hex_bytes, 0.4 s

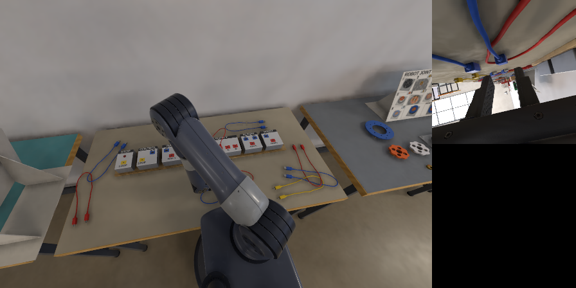R 118 729 323, 82 48 31, -35 0 94, 31. Base. Head -10 54. Camera 770, 0 81 59, 100 0 0

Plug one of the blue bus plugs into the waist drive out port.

8417FB9637FB83C80EB83800800800800800
